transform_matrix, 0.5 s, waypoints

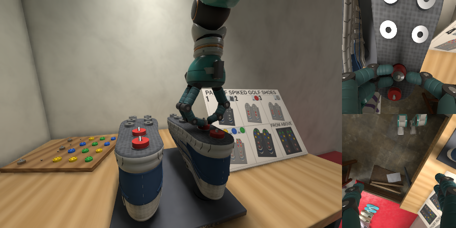R 412 -151 347, 0 0 -100, 1 100 0, 126, tips 0 -75 146, 12 74 147, -12 74 147. L 410 200 179, 0 0 -100, 91 -40 0, 20, tips 0 20 129, 12 -17 131, -12 -17 131. Base. Head 46 11. Camera 171 67 255, 68 70 -19, 72 -70 0
right matrix: -1.000 0.006 -0.001 0.412 0.006 1.000 0.002 -0.151 0.001 0.002 -1.000 0.347; gripper: 0.126; thumb: 0.000 -0.075 0.146; index: 0.012 0.074 0.147; middle: -0.012 0.074 0.147
left matrix: 0.405 0.914 -0.002 0.410 0.914 -0.405 0.000 0.200 -0.001 -0.002 -1.000 0.179; gripper: 0.020; thumb: 0.000 0.020 0.129; index: 0.012 -0.017 0.131; middle: -0.012 -0.017 0.131
base: 0.000 0.000 0.000
head: 0.798 0.193

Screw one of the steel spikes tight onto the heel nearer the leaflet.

left matrix: -0.693 0.721 -0.002 0.410 0.721 0.693 0.005 0.200 0.005 0.002 -1.000 0.179; thumb: 0.000 0.019 0.129; middle: -0.012 -0.018 0.131
